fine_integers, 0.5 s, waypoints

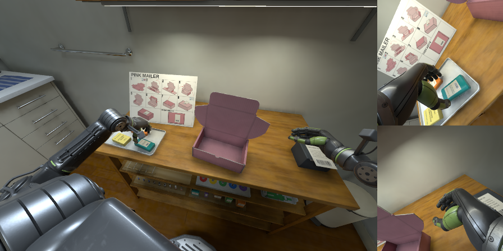R 623 -140 984, 21 88 -43, 97 -24 0, 26, tips 15 26 125, 21 67 125, 4 67 125, -13 68 122, -28 70 109. L 369 472 883, 0 21 -98, -100 -4 0, 67, tips 15 -6 125, 21 -88 125, 4 -87 125, -12 -88 121, -27 -90 109. Base. Head 30 43. Camera 93 43 1373, 64 37 -68, 50 -86 0
62253,-14013,98376,-17411,-13708,-10955,2588,1503,2627,12456,2101,6712,12512,383,6718,12516,-1287,6826,12154,-2803,6960,10879,36866,47176,88258,-21575,20618,2235,6677,1499,-575,12459,2101,-8766,12498,425,-8739,12514,-1230,-8833,12128,-2744,-9036,10883,0,0,0,5263,7444

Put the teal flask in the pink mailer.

62253,-14009,98374,-17411,-13709,-10955,2572,1522,2605,12385,2105,6740,12515,381,6761,12519,-1290,6820,12157,-2798,6944,10877,36747,47366,82408,-21764,20436,2262,6679,1505,-585,12461,2098,-8784,12497,428,-8756,12516,-1224,-8847,12116,-2739,-8982,10845,4,14,2,5242,7451
